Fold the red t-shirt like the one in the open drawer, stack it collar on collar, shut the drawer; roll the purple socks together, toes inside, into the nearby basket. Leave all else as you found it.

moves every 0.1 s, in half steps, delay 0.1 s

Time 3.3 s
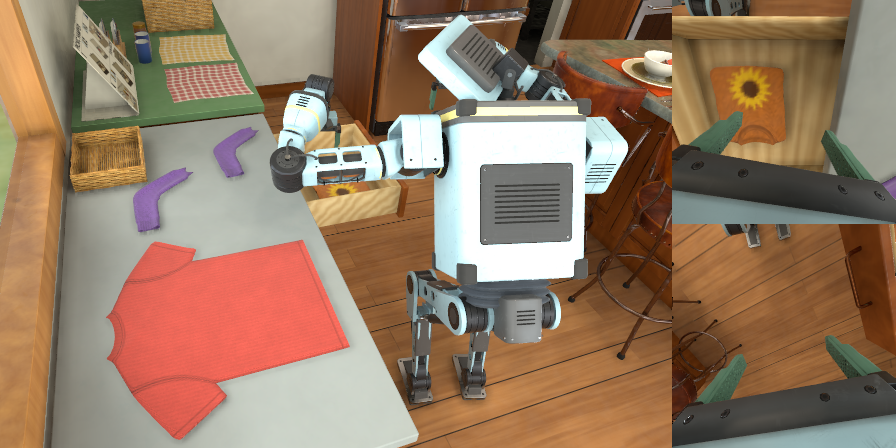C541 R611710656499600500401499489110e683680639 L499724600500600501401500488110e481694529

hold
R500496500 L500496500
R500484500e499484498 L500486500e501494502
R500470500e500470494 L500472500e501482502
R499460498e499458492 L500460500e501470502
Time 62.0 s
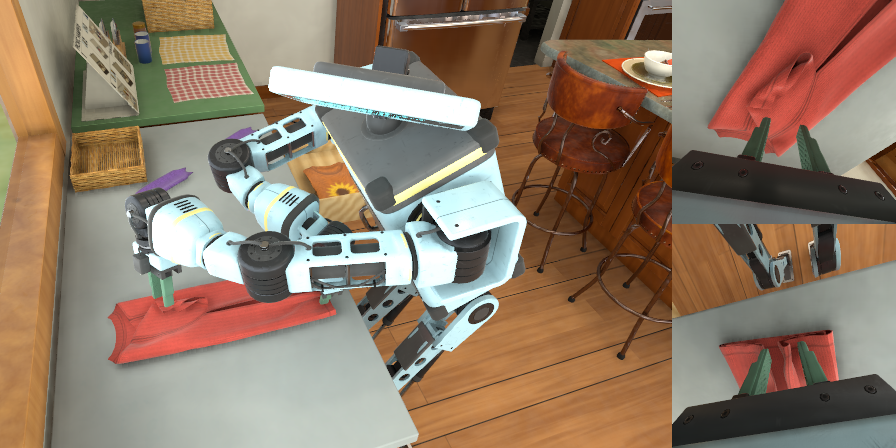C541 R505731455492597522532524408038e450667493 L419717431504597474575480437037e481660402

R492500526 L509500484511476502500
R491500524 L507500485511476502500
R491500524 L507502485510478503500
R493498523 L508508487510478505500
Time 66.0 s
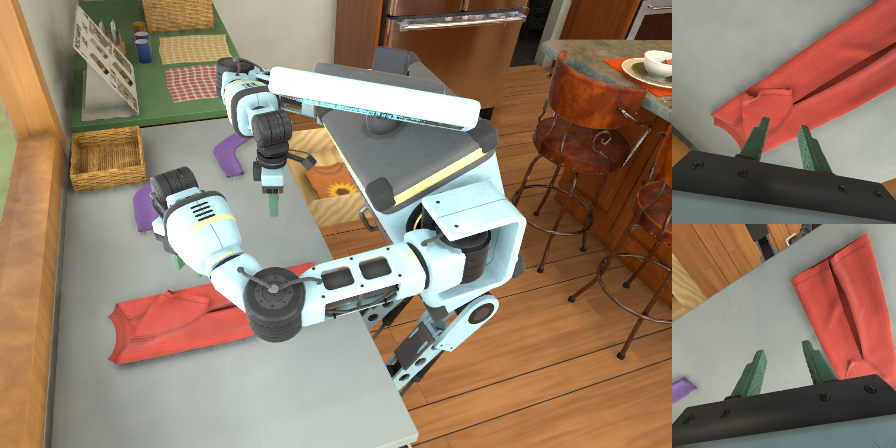C541 R475695489500600500507500400050e444648561 L434700439499600500591501458040e486659384

hold
B500500501
B500499511
B502497528
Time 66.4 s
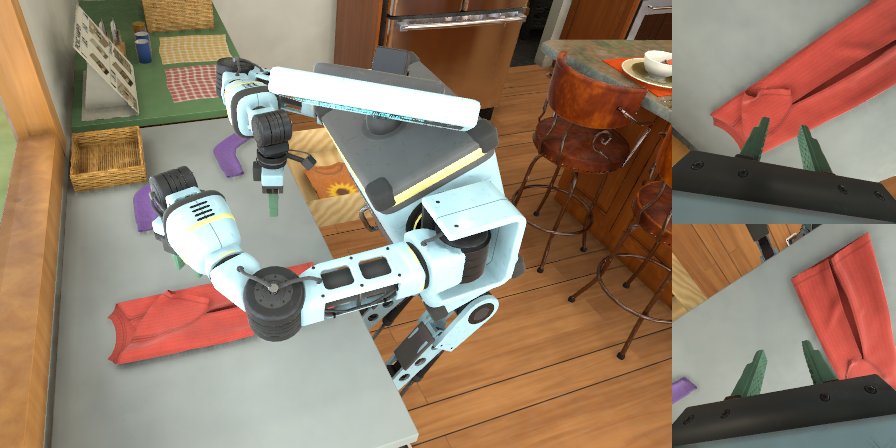C541 R474695489500600500508500400050e443648559 L434700439500600500591500458040e487659383

B503495543
B503495549
B503496544
B502497529
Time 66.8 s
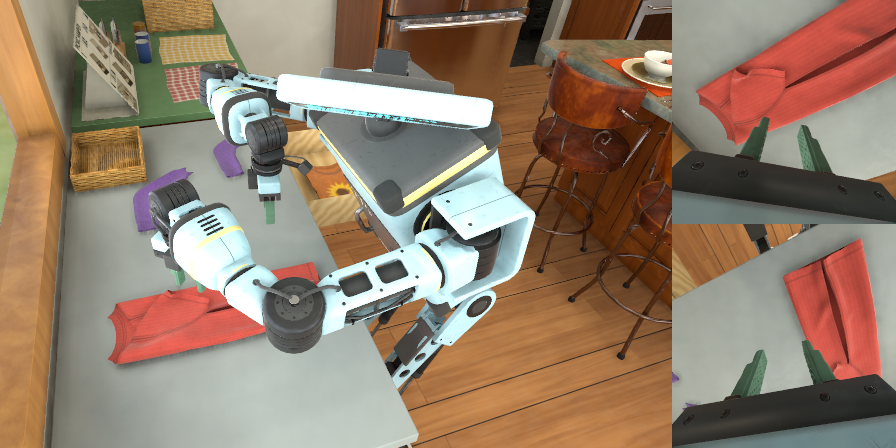C541 R472695479500600500521500402050e431648544 L438700425500600500595500470040e498659376

R500500500
hold
hold
hold
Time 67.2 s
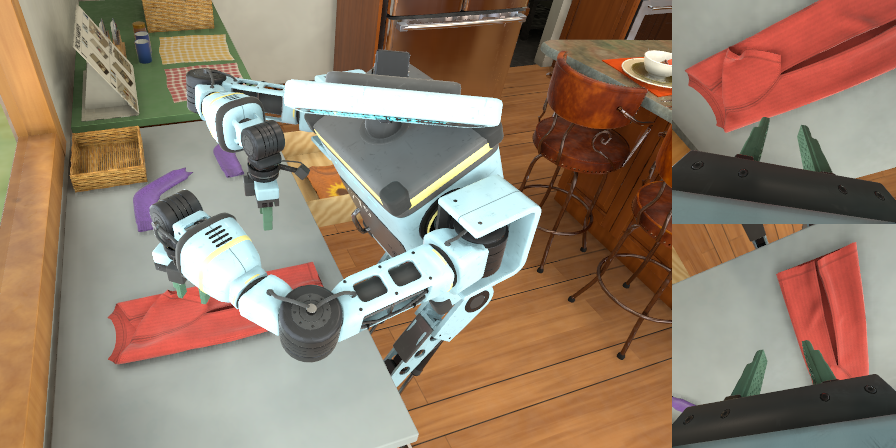C541 R471695477500600500524500403050e430648542 L440700421500600500596500473040e500659375

hold
R493500498500504500500 L504498494500504500500
R489500498500508500500 L510494486500508500500
R484500495500512500500 L516490478500514500500
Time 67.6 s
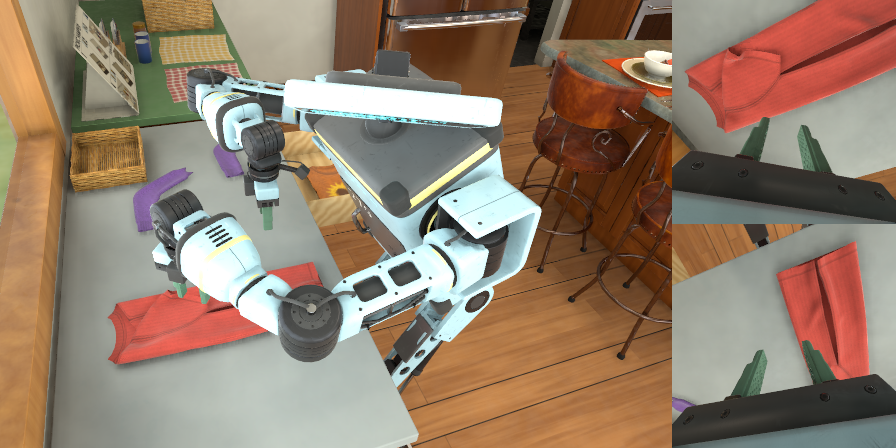C541 R470695477500600500522500402050e430648543 L440700420500600500596500471040e501659374

R477500493500514500500 L518488473500518500500
R470500491500518500500 L523486467500522500500
R465500489500522500500 L529486461500526500500e526480459
R459500486500524500500 L533484455500528500500e533466453
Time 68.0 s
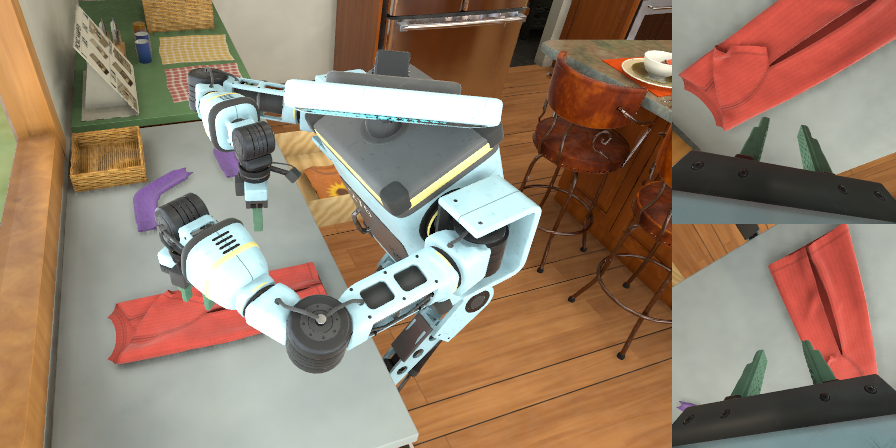C541 R465695475500600500509500400050e430648545 L445697414500600500590500457040e505657366

R455498486500528500500 L534480450502532499500
R451500485501530502500 L536482452502534499500
R450500483501528502500 L536484452499534498500
R450500483500528500500 L535486454499534498500
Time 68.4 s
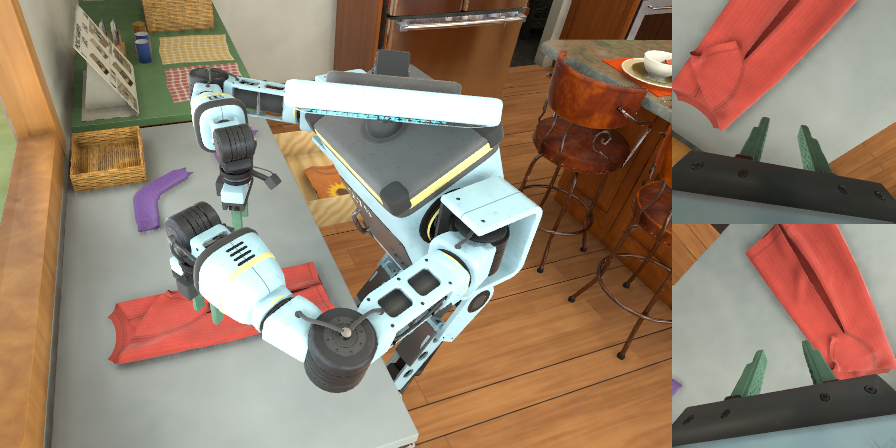C541 R454695472500600500488500401050e430649545 L453693403499600500577501436040e514654356

R450500483500530500500 L534486457500534500500e542482462
R450500483500530500500 L534490457500534500500e543472464
R450500483500528500500 L535492459499534498500e543480466
R449502481501528502500e499494490 L533496461501534497500e540494469
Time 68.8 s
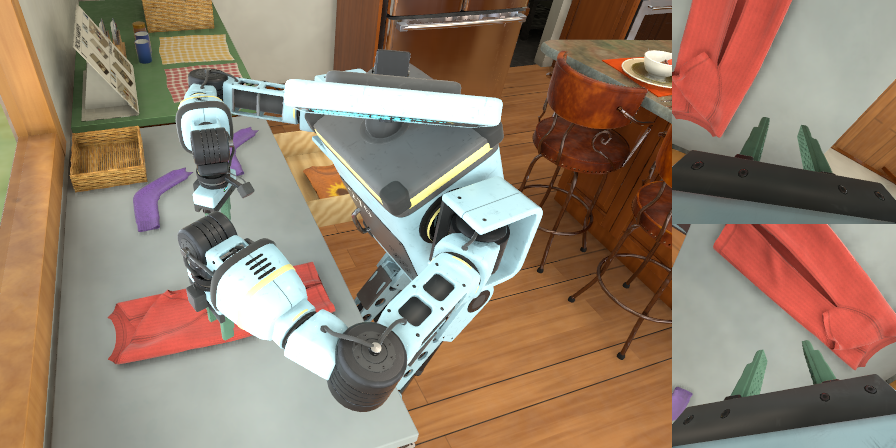C541 R443695468501600500466500406050e430649544 L461690394500600500557500418040e523649348

R449502479501530502500 L531498462502534499500
R449504475500530500500 L532500464500536500500
R450510472500528500500 L532502464500534500500
R452516466502528499500 L530500464500534500500
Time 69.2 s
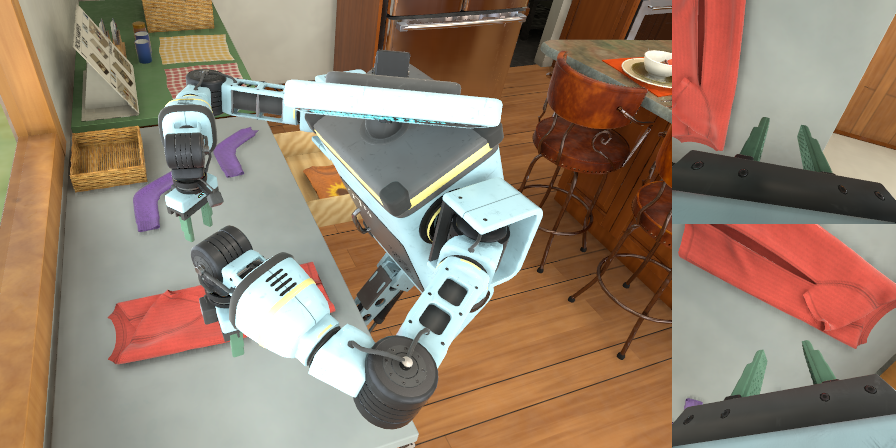C541 R432696463501600501446501416050e429649539 L468690385500600500533500406040e532650343

R455520460502530499500 L531500466500534500500
R455526456502530499500 L531500468500534500500
R456530452501528497500 L530500469499534498500
R456532445501528497500 L530500471499534498500
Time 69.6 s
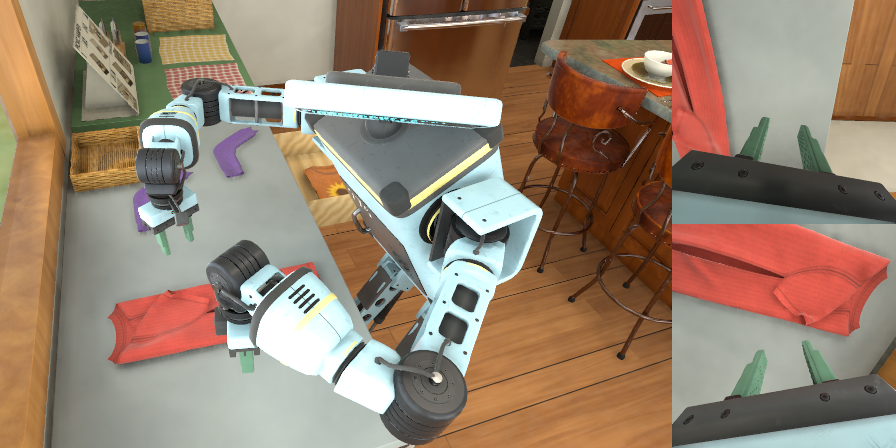C541 R422701454503600502428503430050e428651528 L475690378500600500508500400040e540651339

R457536443501528497500 L530500471500534500500
R460540440503528497500 L528500471500534500500
R460540438503528497500 L527500474500534500500
R463538441502526499500 L526500476500532500500e533494491
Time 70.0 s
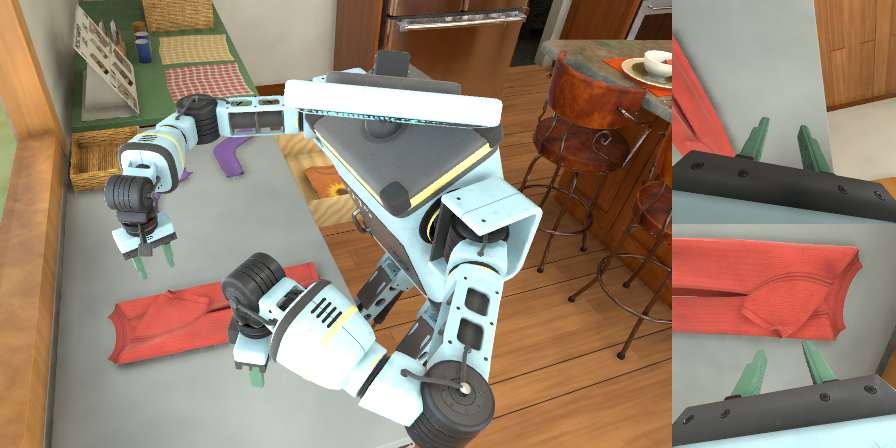C541 R413709441507600503415507448050e430655512 L481690372500600500481500402040e549652336

R469536447502522499500 L523500482500528500500
R474530454501520497500 L518500485500522500500
R476526460501516497500 L515500489500518500500
R481518468500512500500 L512500492500514500500
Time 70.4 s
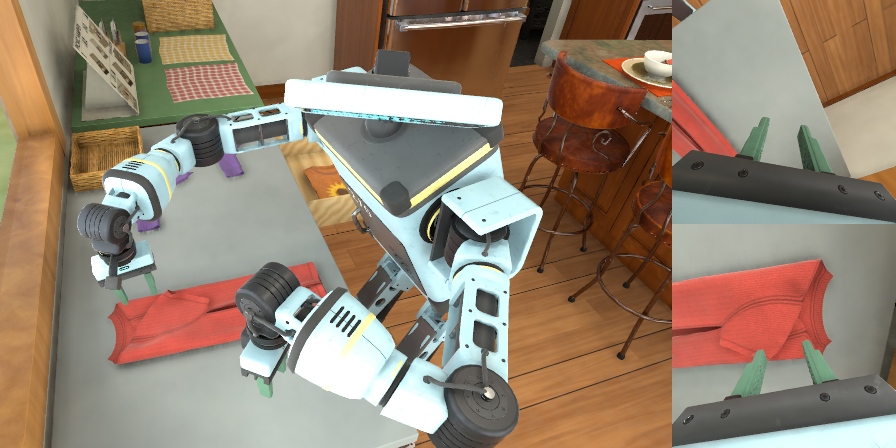C541 R406716430510599504408511463050e435659496 L486690368500600500462500407040e554651335

R488512479500508500500 L509500495500510500500
R494506489
R499502496
hold
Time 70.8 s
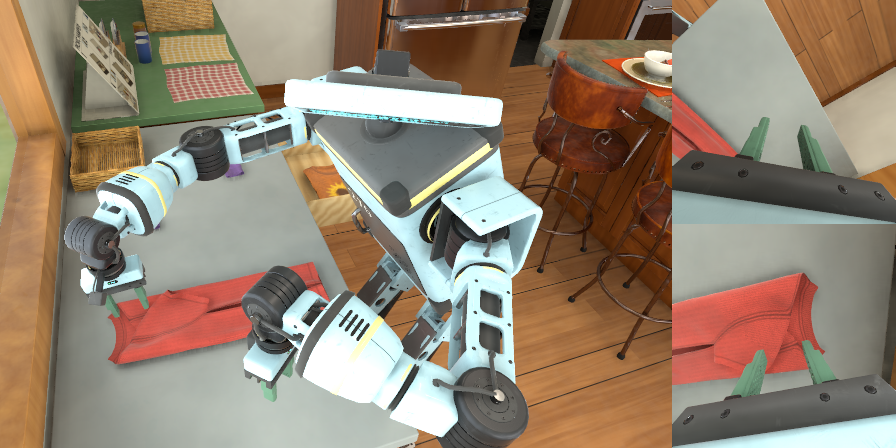C541 R404719426511599504406511468050e437659491 L487690367500600500456500410040e556651334

hold
R499506498
R499514496
R497522492
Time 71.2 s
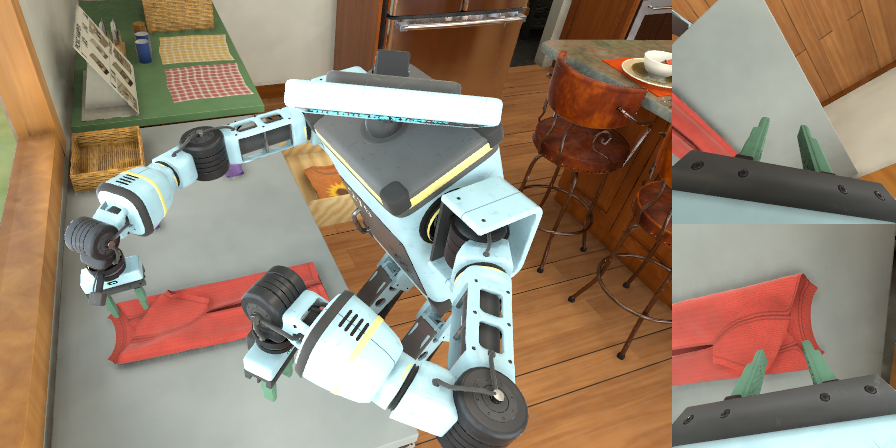C541 R404720426510599504406511468050e437660490 L487690367500600500456500410040e556651334

R497526491
R497528492501500502500
R497526492
R497526491
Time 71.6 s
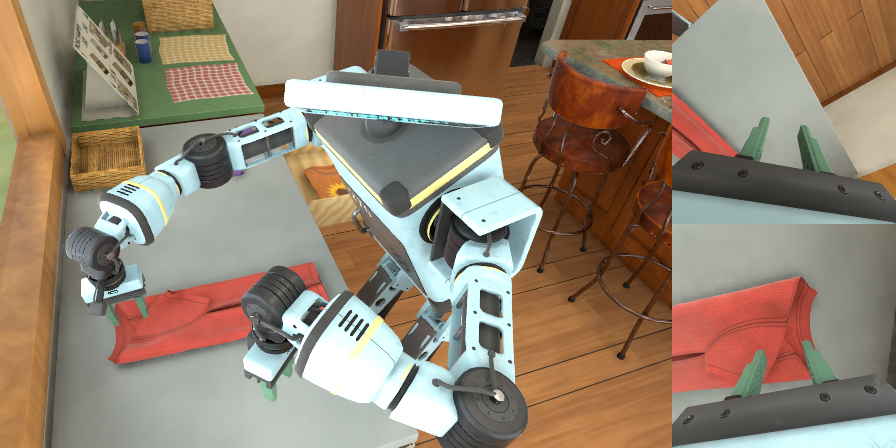C541 R403725424510599504406511468050e440663486 L487690367500600500456500410040e556651334

R497526491498500501500
R497522492
R498516494
hold
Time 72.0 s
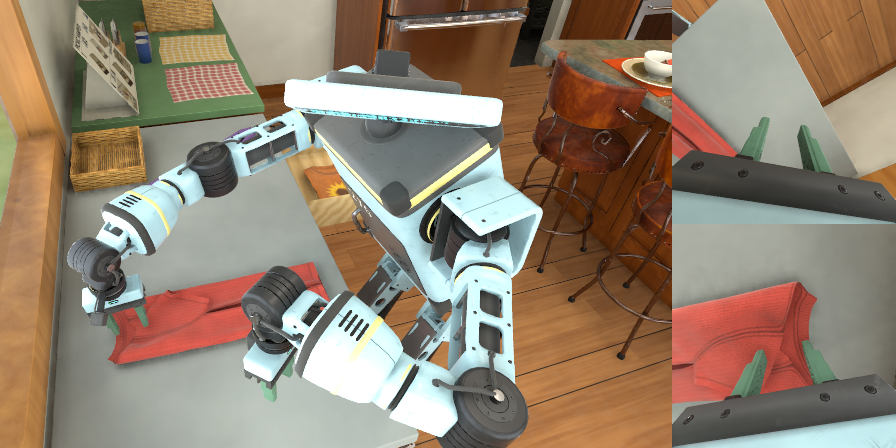C541 R402731422510599503406510468050e443665481 L487690367500600500456500410040e556651334

R500502500
hold
hold
R500502500
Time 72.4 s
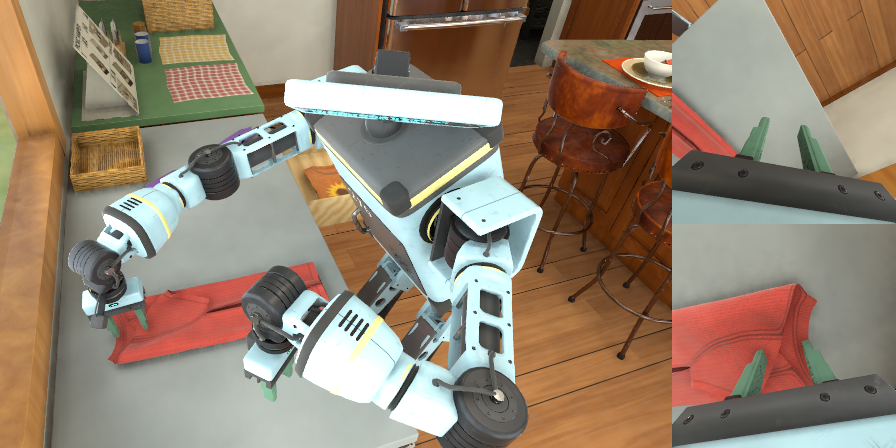C541 R402731422509600503406510468050e443665481 L487690367500600500456500410040e556651334

R500504500
R500506500
R502506499
R502508499
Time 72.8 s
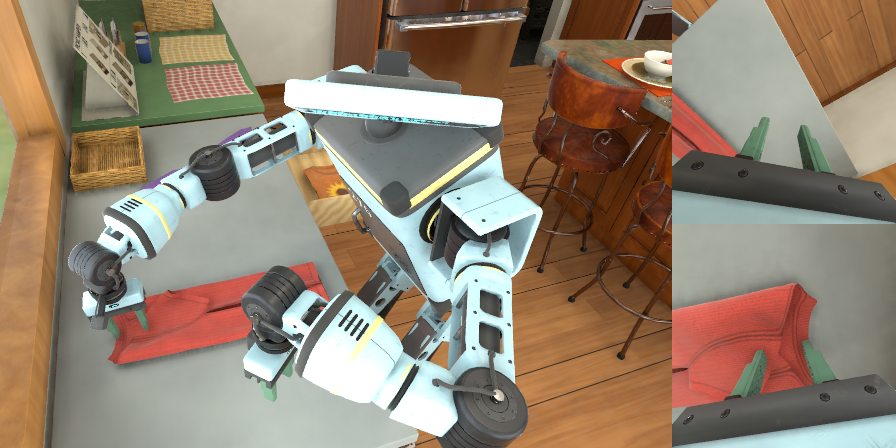C541 R402732422509600503406510468050e444666481 L487690367500600500456500410040e556651334

R500508500
R500508500
R501508502
R501508502
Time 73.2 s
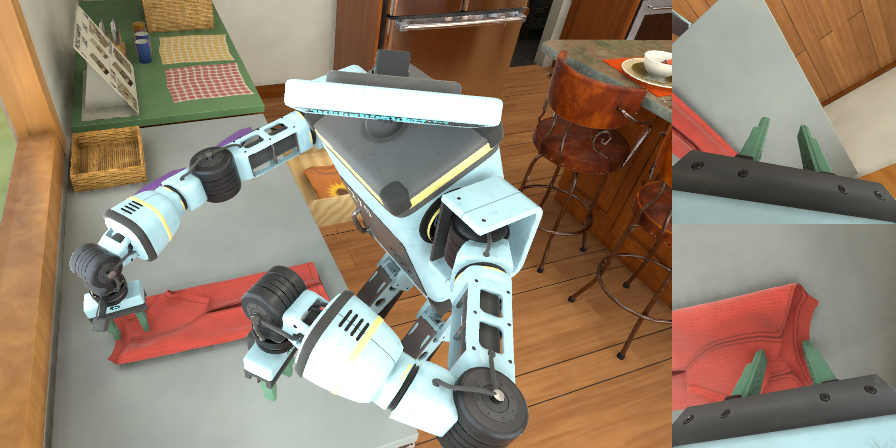C541 R403733422509600503406510468050e444666481 L488690367500600500456500410040e556651334

hold
R503508501502500499493
hold
R507508502499500498493
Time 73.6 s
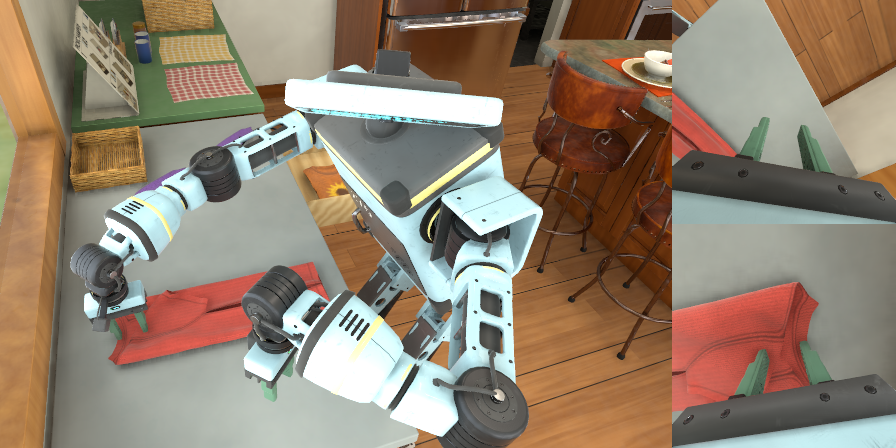C541 R403733422509600503406509468043e444666481 L488690367500600500456500410040e556651334

R510506503
R508506506501500497494
R508506506502500499500
R508506504500500500494 L499500498
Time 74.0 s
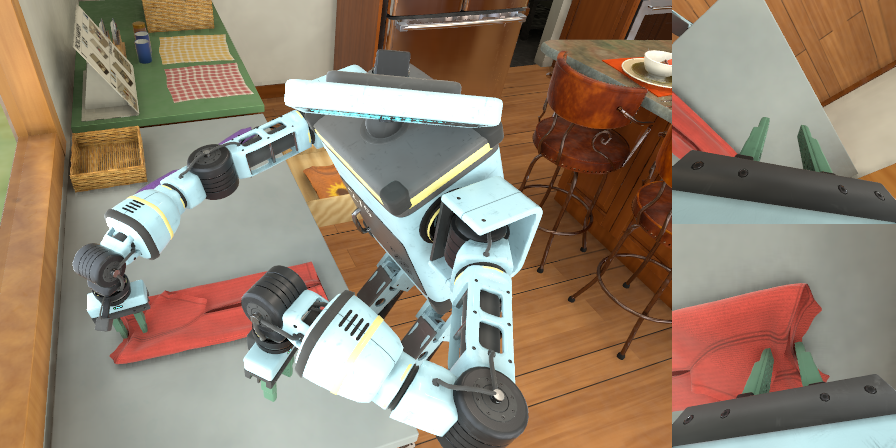C541 R404734422509600503406510467031e442666484 L488690367500600500456500410040e556651334

R508506504
R506506504500500500494
R508506504
R505506502502500499493
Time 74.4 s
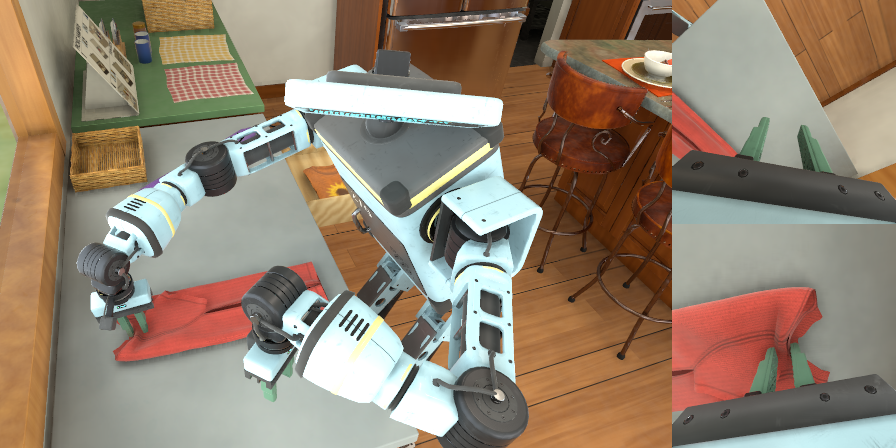C541 R406733423509600503406509467019e440667487 L487690367500600500456500410040e556651334

R506508504
R508508504500502500493
R510506503500502500493
R508506506500500500500
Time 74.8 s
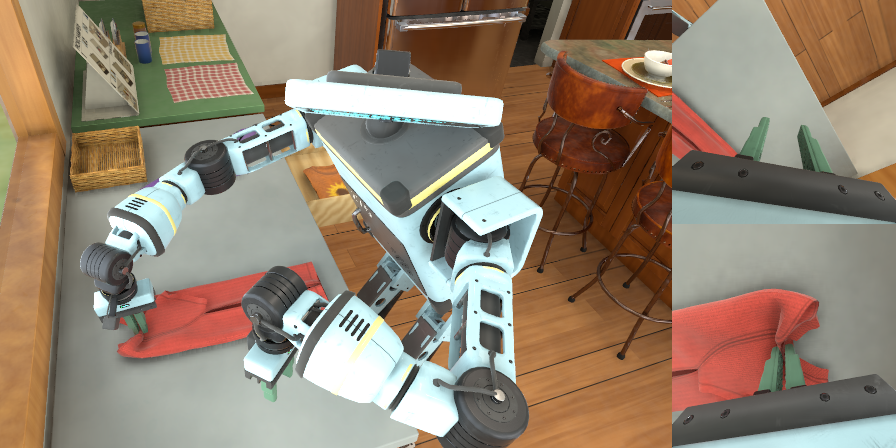C541 R407733423509600503406510468005e439667489 L487690367500600500456500410040e556651334

hold
R503508503
R503508501500500500490
hold
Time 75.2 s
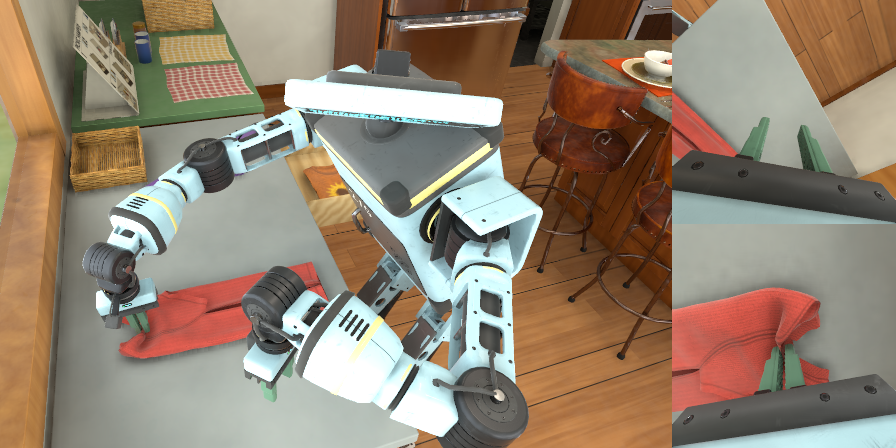C541 R408733424509600503406509468004e439667490 L487690367500600500456500410040e556651334

hold
hold
R503504501501500497500
R505498502
R506492504
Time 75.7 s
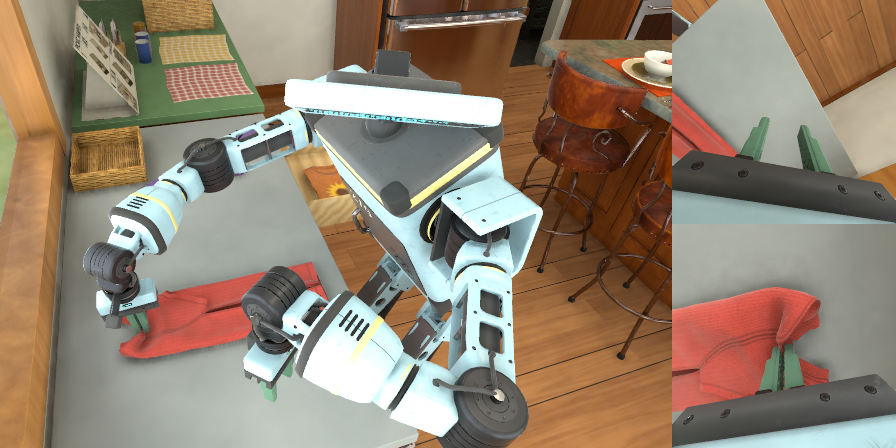C541 R408733424510599503406510468004e439667490 L487690367500600500456500410040e556651334

R506486504
R510480503501500502500
R512476504
R513474506499500503500
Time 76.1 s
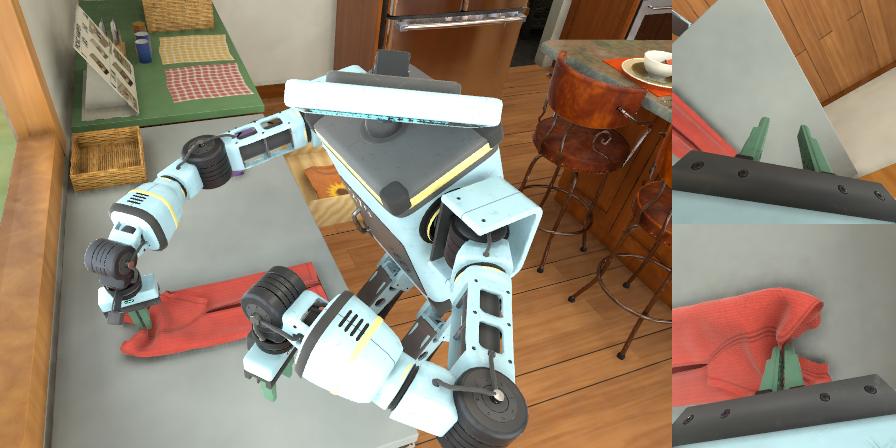C541 R410730425509600504406510468004e437665493 L487690367500600500456500410040e556651334

R516470505
R520468508499500503500
R524466509499500503500
R527466510499500503500
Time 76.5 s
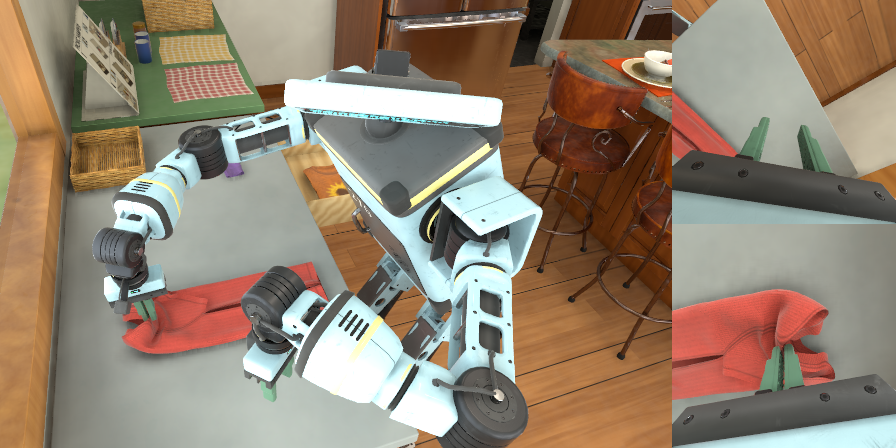C541 R414723426507600502406507468004e434661499 L487690367500600500456500410040e556651334

R529466511499500504500
R532468512499500504500
R532468512499500504500
R534470512498500505500
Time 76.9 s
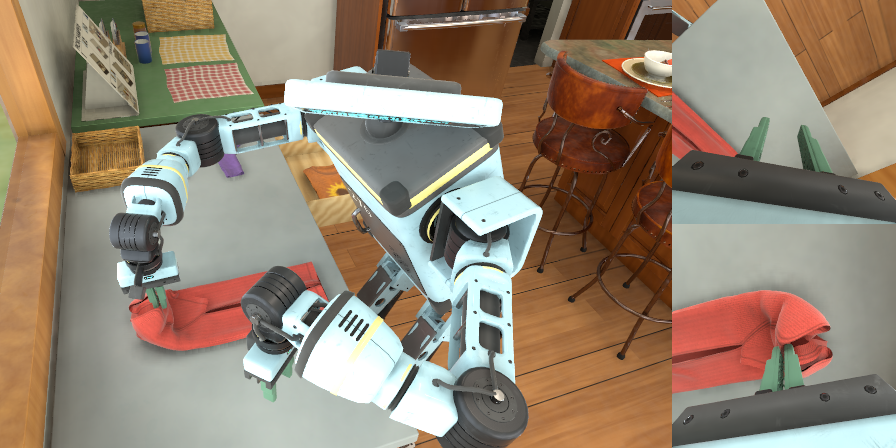C541 R421716429503600501406503467004e431658505 L487690367500600500456500410040e556651334

R536472513498500505500
R537474515499500504500
R539474514499500504500
R541476514498500505500
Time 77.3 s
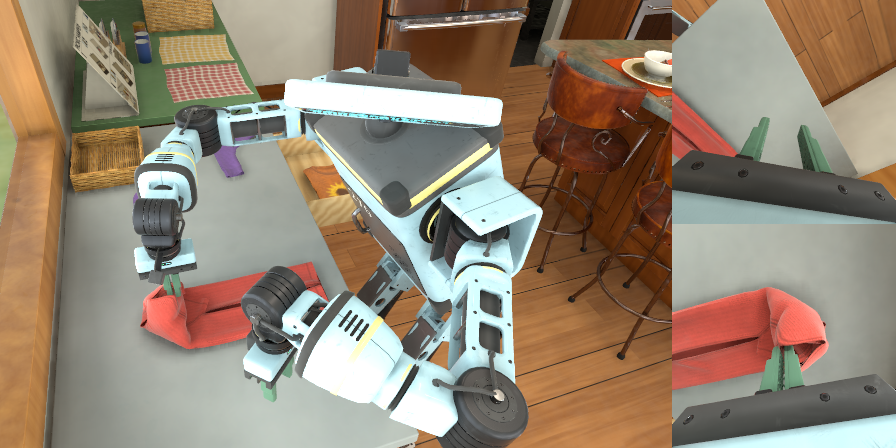C541 R429709432499600500405499467004e430655510 L487690367500600500456500410040e556651334

R541478516498500507500
R541480516498500507500
R543482515498500507500
R544484517498500507500
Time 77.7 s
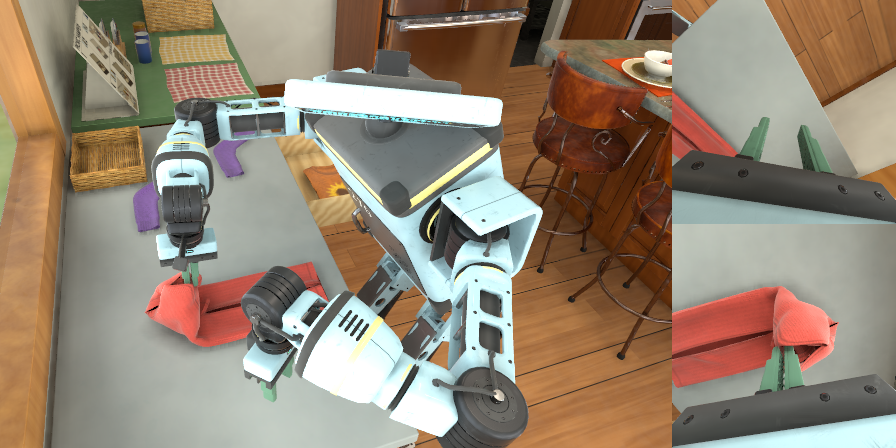C541 R438704435493600498406493468004e429652513 L487690367500600500456500410040e556651334

R544486517498500505500
R544490517498500505500
R546492516498500507500
R546496516498500507500
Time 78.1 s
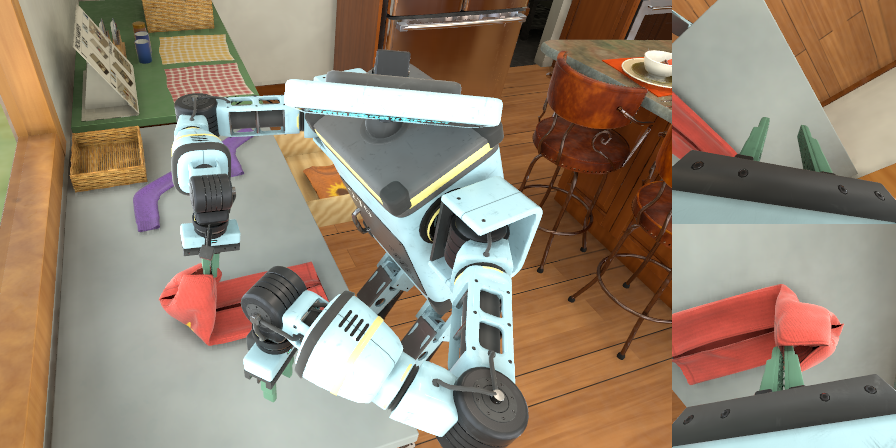C541 R448702439489599496406488468004e429651515 L487690367500600500456500410040e556651334

R546500516498500507500
R546504516498500507500e501492491
R546506516498500507500
R544508517498500507500
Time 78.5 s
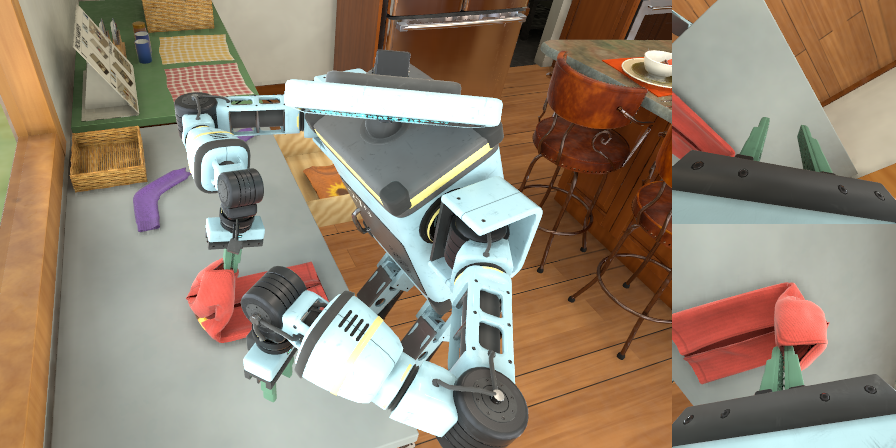C541 R458702443483598494407482468004e429650513 L487690367500600500456500410040e556651334

R544510517498500507500
R541512516498500507500
R541514516498500505500
R541516516498500505500
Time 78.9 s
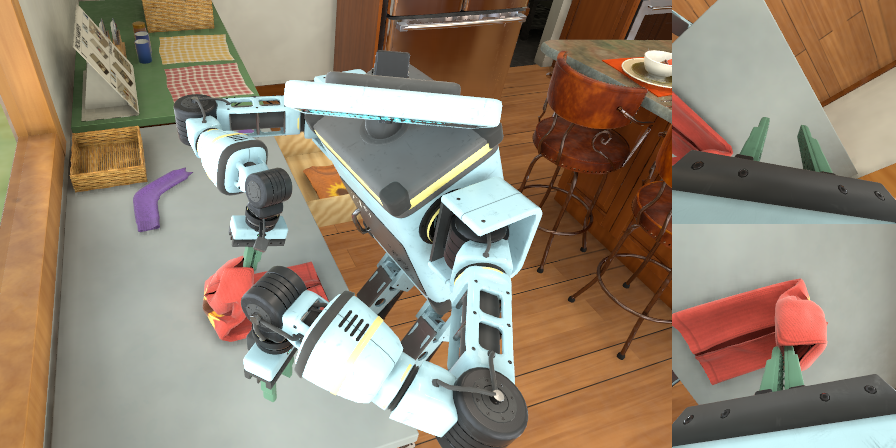C541 R467704446478597493408476469004e430651510 L487690367500600500456500410040e556651334

R541518516498500507500
R538520512498500507500
R536522513498500505500
R534522514499500504500e509508471
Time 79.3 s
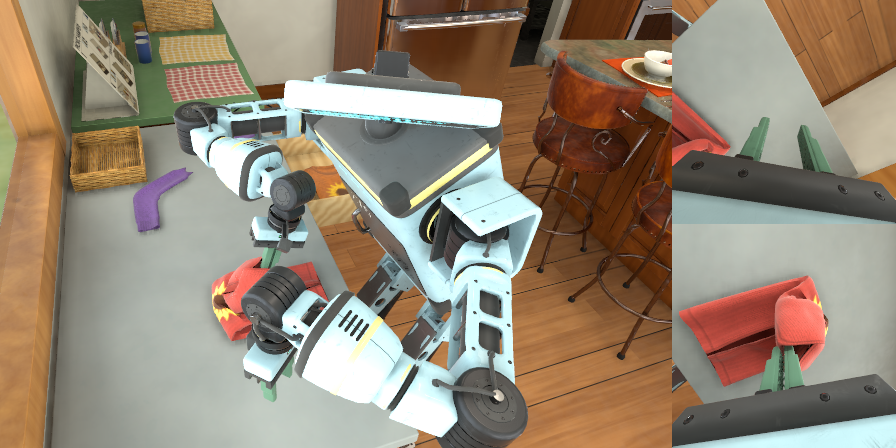C541 R476709450473596491409472469004e431654504 L487690367500600500456500410040e555651334

R534524512499500504500e510492467
R531524511498500505500e513484464
R529526511498500505500e512498466
R527528512499500504500
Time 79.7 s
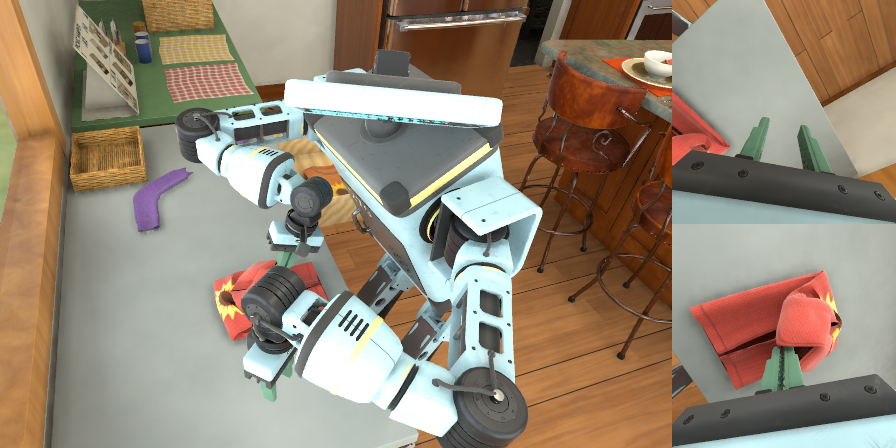C541 R483714452469595490410468470004e434653496 L487690367500600500456500410040e556651334

R527528510499498504500
R522526507
R519526506499500503500e512502475
R516522505e514490472
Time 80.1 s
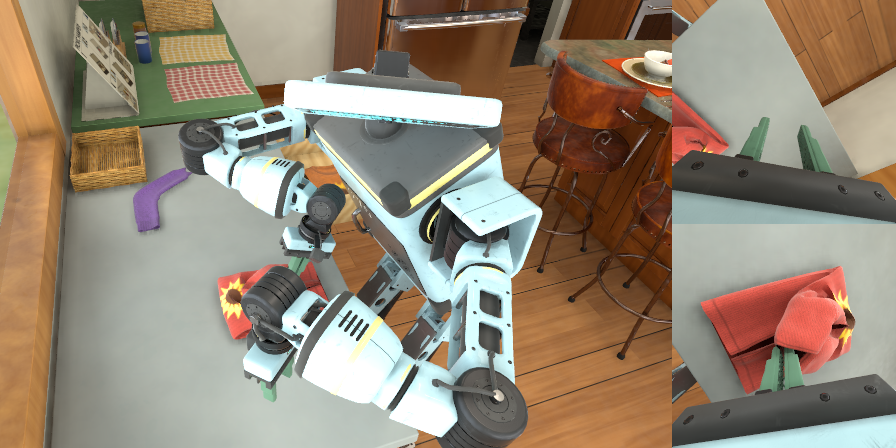C541 R489720455467594489411465469004e437656490 L487690367500600500456500410040e556651334

R512518504499500503500e511492477
R510516505e507502485
R508514504
R505512502
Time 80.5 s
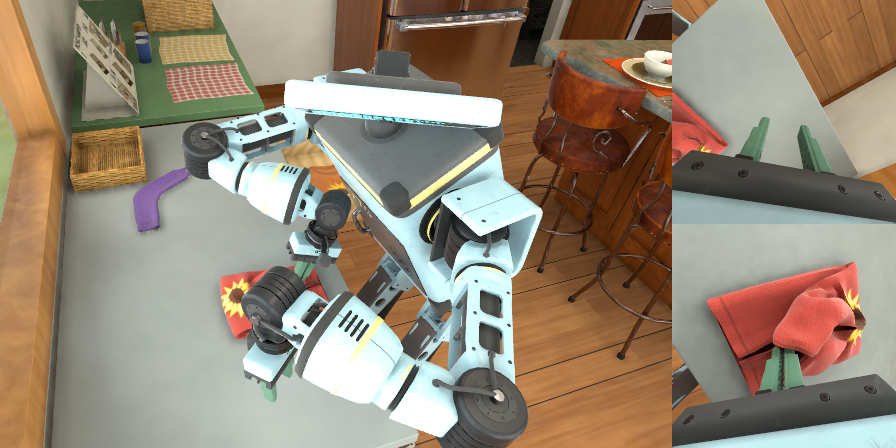C541 R491724455465593488412464470004e439656486 L487690367500600500456500410040e556651334

R503508501
hold
hold
R500500500
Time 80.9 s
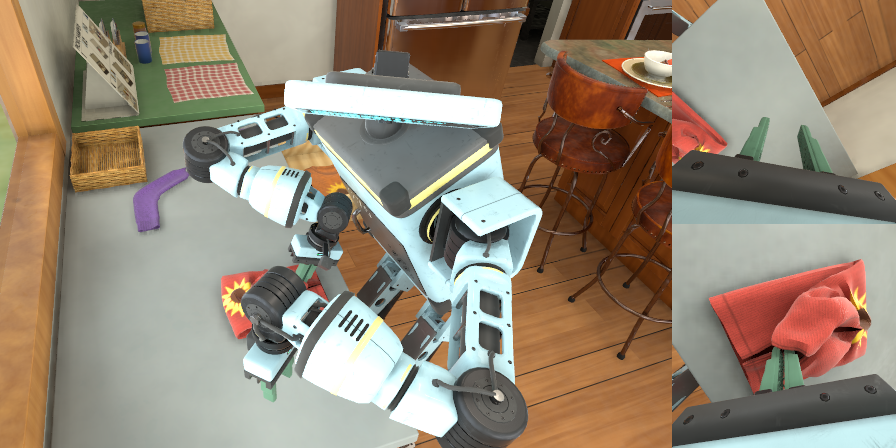C541 R492726456466593488412464470004e439657486 L487690367500600500456500410040e556651334

hold
R500500500501500502514
R504500501501500502510
R507500502500500500516
R510498503
R510496503
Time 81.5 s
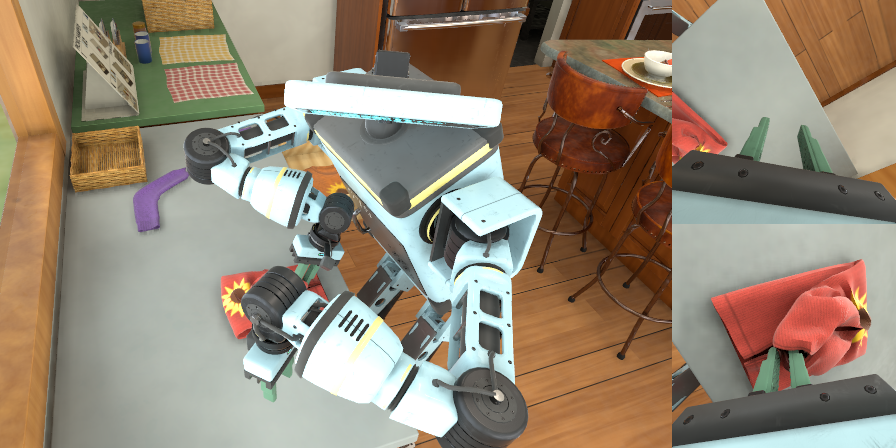C541 R493726456465593488412463470024e440658485 L487690367500600500456500410040e556651334

R505496502
R501494502
R498488501501500497500 L501500502
R499482503502500493500 L499500504500496500500
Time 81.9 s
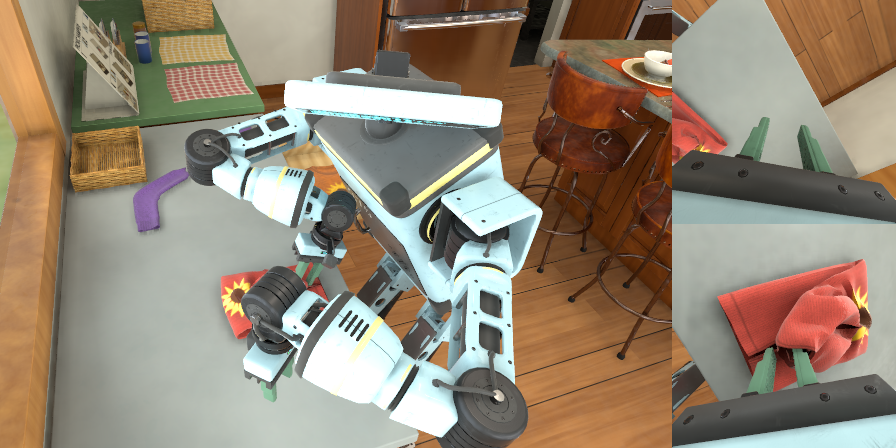C541 R494725457465593489412464469024e440657485 L487690367500600500456500410040e556651334

R499472504503500490500 L501500508500494500500
R499464504504500486500 L501500510500492500500
R498460507505500484500 L502500512500490500500
R497458510506500485500 L501500515500490500500
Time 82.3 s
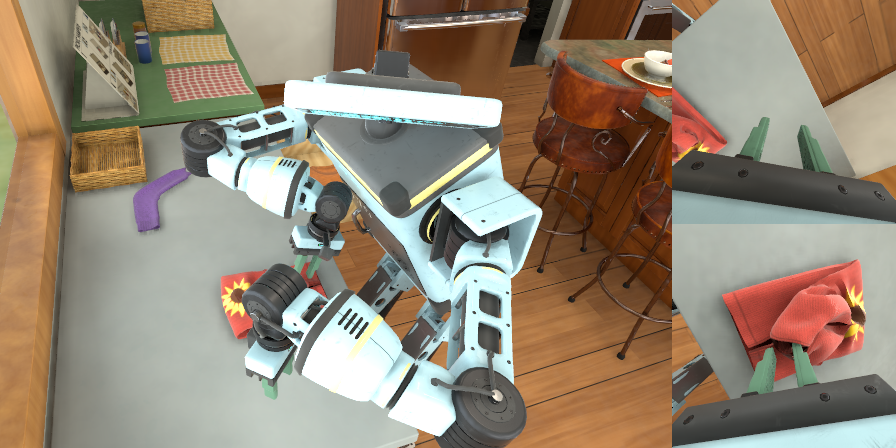C541 R494718457474596491409472469024e436653492 L488690368500600500461500408040e555651335

R491458510504498486500 L501500516500488500500
R487462511504496488503 L501500516500484500503
R483464512506490487500 L500498519499484498500
R479466512506482487503 L501500521501484497500
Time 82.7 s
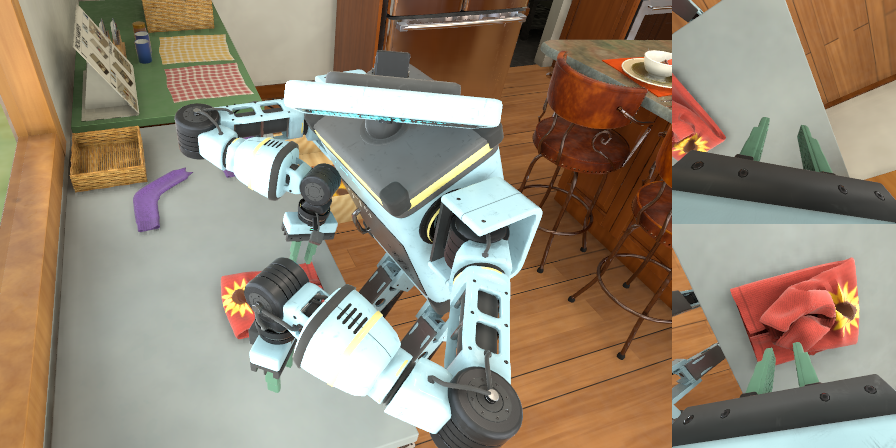C541 R492709460484599494408483465027e432648502 L488690372500600500471500404043e553651335

R475468513507478489500 L501500521500484500500
R472470512506474492503e488480557 L502500518500484500500
R468472513506468492500e491482560 L502500518500482500500
R468476513506466492504 L503500520500484500500
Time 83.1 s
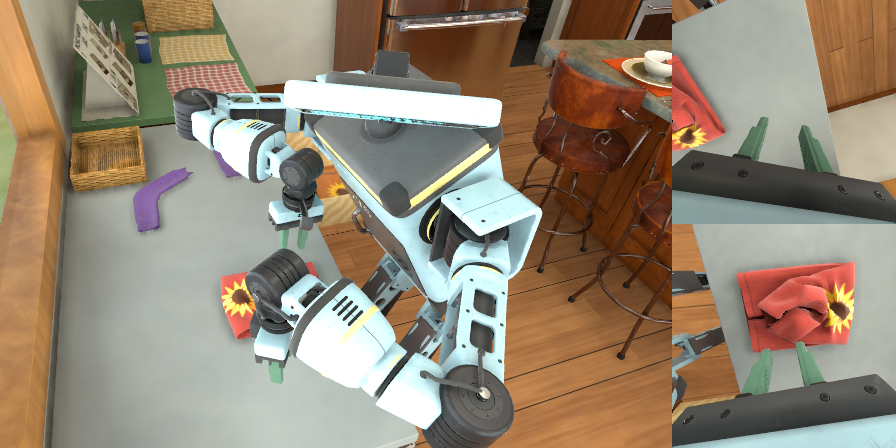C541 R486701462493600496415492448033e429644516 L488690376500600500484500401043e551651336

R468478511506466494500 L501500521500484500500
R467480509504466494500 L500500519500484500503
R468482507503466497500 L502500518500484500500
R471486508503468497504 L503500520500484500500
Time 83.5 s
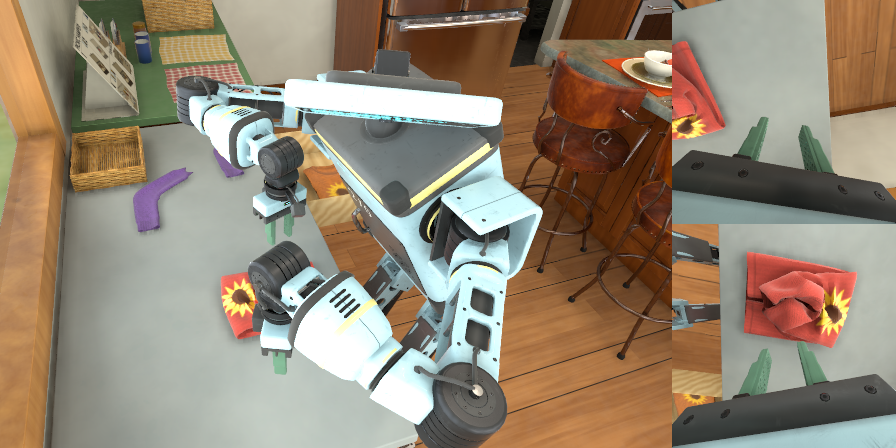C541 R478696465499600498431498427037e428644525 L488690381500600500496500400046e548651336

R473488507504470499500 L501500521500482500500
R472490505502472499500 L501498521500482500500
R473492503500472500500 L502498518500484500500
R474492505502472499504 L502500518500484500500e491492503
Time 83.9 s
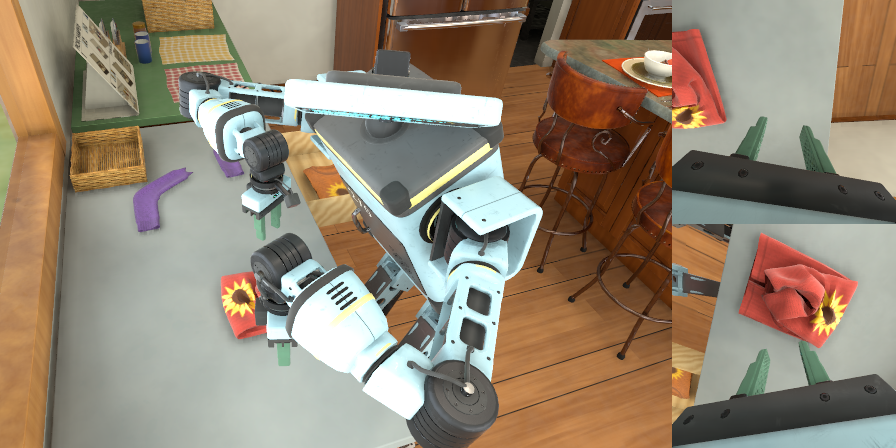C541 R472694466500600500450500414041e429644531 L489690385500600500510500400046e546651337

R476492504502472499500 L501500521502484499500
R476490504500474500500 L501500521502484499500
R476492504500474500500 L502500518500484500500
R476494504502472499500 L503500520500484500503
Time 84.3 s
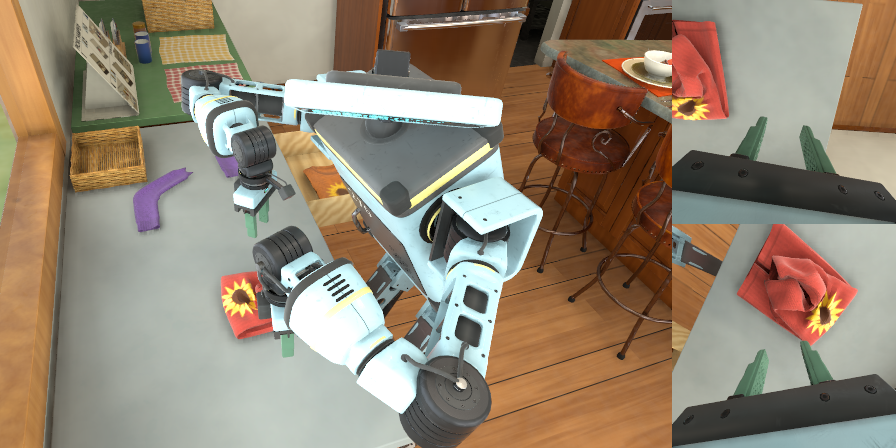C541 R467692467500600500469500405045e429645535 L489690390501600500522500402046e543650338

R477494501502472499500e501498510 L501500521500482500500
R477494501500472500503e502496512 L500500519500482500500
R479496501500474500500e501500510 L502500518500484500500
R479496501500474500500e501500510 L502500518500486500500
